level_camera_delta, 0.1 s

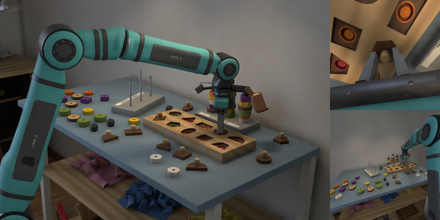R 204 638 1565, 0 100 0, 18 0 98, 31. Camera 1512, 0 34 94, 100 -1 0

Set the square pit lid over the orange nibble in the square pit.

R500491499500500500500
